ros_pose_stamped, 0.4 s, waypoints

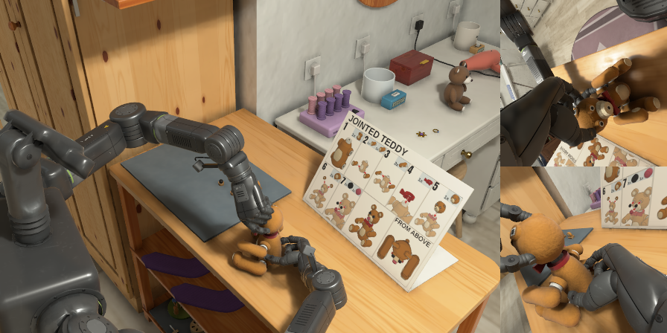R 550 16 41, -48 78 -40, 84 54 4, 29, tips 21 17 124, 14 78 126, 7 45 63, -10 43 55, -22 42 51. L 531 30 158, 67 -5 -74, 52 73 43, 35, tips 13 -13 125, 14 -81 125, 7 -45 63, -10 -43 56, -22 -42 51. Base. Camera 27 -764 1028, 40 69 -61, 86 -51 -1
right_pose: {position: {x: 0.5498, y: 0.0163, z: 0.0413}, orientation: {x: -0.395, y: -0.739, z: -0.276, w: 0.471}}
right_gripper: {position: 0.0293}
right_thumb: {thumb_x: 0.0210, thumb_y: 0.0170, thumb_z: 0.1242}
right_index: {index_x: 0.0144, index_y: 0.0779, index_z: 0.1257}
right_middle: {middle_x: 0.0067, middle_y: 0.0447, middle_z: 0.0629}
right_ring: {ring_x: -0.0101, ring_y: 0.0432, ring_z: 0.0555}
right_little: {little_x: -0.0221, little_y: 0.0415, little_z: 0.0507}
left_pose: {position: {x: 0.5312, y: 0.0296, z: 0.1578}, orientation: {x: 0.347, y: 0.865, z: 0.112, w: 0.344}}
left_gripper: {position: 0.0351}
left_thumb: {thumb_x: 0.0127, thumb_y: -0.0131, thumb_z: 0.1245}
left_index: {index_x: 0.0138, index_y: -0.0810, index_z: 0.1249}
left_middle: {middle_x: 0.0067, middle_y: -0.0454, middle_z: 0.0630}
left_ring: {ring_x: -0.0099, ring_y: -0.0434, ring_z: 0.0560}
left_little: {little_x: -0.0217, little_y: -0.0416, little_z: 0.0507}
base: {forward: 0.0000, left: 0.0000, turn_left: 0.000}

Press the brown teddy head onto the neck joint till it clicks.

right_pose: {position: {x: 0.5499, y: 0.0162, z: 0.0401}, orientation: {x: -0.396, y: -0.738, z: -0.276, w: 0.471}}
right_gripper: {position: 0.0360}
right_thumb: {thumb_x: 0.0210, thumb_y: 0.0115, thumb_z: 0.1242}
right_index: {index_x: 0.0143, index_y: 0.0834, index_z: 0.1257}
right_middle: {middle_x: 0.0067, middle_y: 0.0447, middle_z: 0.0628}
right_ring: {ring_x: -0.0102, ring_y: 0.0433, ring_z: 0.0551}
right_little: {little_x: -0.0217, little_y: 0.0415, little_z: 0.0508}
left_pose: {position: {x: 0.5312, y: 0.0298, z: 0.1583}, orientation: {x: 0.347, y: 0.865, z: 0.112, w: 0.344}}
left_gripper: {position: 0.0414}
left_thumb: {thumb_x: 0.0133, thumb_y: -0.0079, thumb_z: 0.1235}
left_index: {index_x: 0.0136, index_y: -0.0864, index_z: 0.1248}
left_middle: {middle_x: 0.0067, middle_y: -0.0454, middle_z: 0.0629}
left_ring: {ring_x: -0.0105, ring_y: -0.0427, ring_z: 0.0565}
left_little: {little_x: -0.0214, little_y: -0.0416, little_z: 0.0506}
